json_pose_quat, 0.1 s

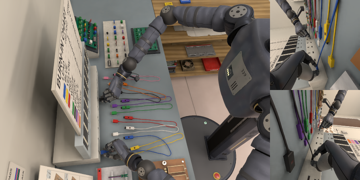R 642 -90 42, 81 18 -56, -14 98 11, 3, tips 14 34 124, 16 58 126, 6 45 63, -10 43 56, -22 42 51. L 617 180 41, 85 3 -52, -10 99 -11, 2, tips 14 -35 125, 16 -60 126, 7 -45 63, -10 -43 56, -22 -42 51. Base. Camera 513 449 992, -3 -53 -85, -100 2 2
{"right": {"position": [0.642, -0.090, 0.042], "rotation": [0.463, -0.034, 0.882, 0.082], "gripper": 0.003, "thumb": [0.014, 0.034, 0.124], "index": [0.016, 0.058, 0.126], "middle": [0.006, 0.045, 0.063], "ring": [-0.010, 0.043, 0.056], "little": [-0.022, 0.042, 0.051]}, "left": {"position": [0.617, 0.180, 0.041], "rotation": [0.487, -0.069, 0.870, -0.023], "gripper": 0.002, "thumb": [0.014, -0.035, 0.125], "index": [0.016, -0.060, 0.126], "middle": [0.007, -0.045, 0.063], "ring": [-0.010, -0.043, 0.056], "little": [-0.022, -0.042, 0.051]}, "base": [0.000, 0.000, 0.000]}

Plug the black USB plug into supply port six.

{"right": {"position": [0.647, -0.090, 0.041], "rotation": [0.463, -0.032, 0.882, 0.085], "gripper": 0.000, "thumb": [0.017, 0.059, 0.115], "index": [0.020, 0.034, 0.116]}, "left": {"position": [0.621, 0.181, 0.041], "rotation": [0.488, -0.066, 0.870, -0.018], "gripper": 0.000, "thumb": [0.016, -0.059, 0.116], "index": [0.020, -0.036, 0.116], "little": [-0.021, -0.041, 0.051]}}
